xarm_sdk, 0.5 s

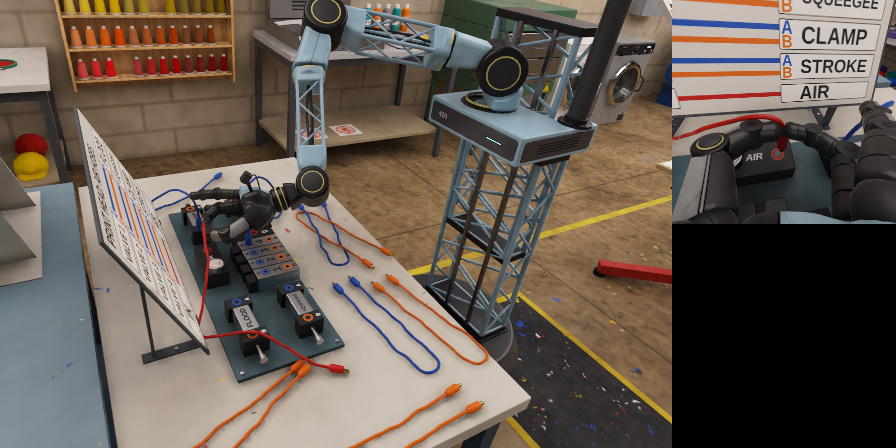R 924 -6 114, 93 -20 -31, -21 -98 1, 0, tips 0 -14 158, 30 104 172, 0 9 161, -30 124 157. Base. Camera 1156 931 746, -46 -71 -54, -87 49 8
arm.set_servo_cartesian([923.8, -6.0, 114.1, 178.7, -71.8, -10.9])
arm.set_gripper_position(0)
arm.move_thumb(0.0, -14.1, 158.1)
arm.move_index(30.3, 104.1, 172.0)
arm.move_middle(0.0, 8.7, 161.1)
arm.move_ring(-30.3, 124.3, 156.7)
base.move(0.0, 0.0, 0.0)

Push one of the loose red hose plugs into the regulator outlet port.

arm.set_servo_cartesian([925.4, -4.4, 113.3, 179.2, -72.0, -11.6])
arm.move_thumb(0.0, -10.0, 155.9)
arm.move_index(30.3, 103.2, 172.0)
arm.move_middle(0.0, 1.5, 156.7)
arm.move_ring(-30.3, 123.4, 157.5)
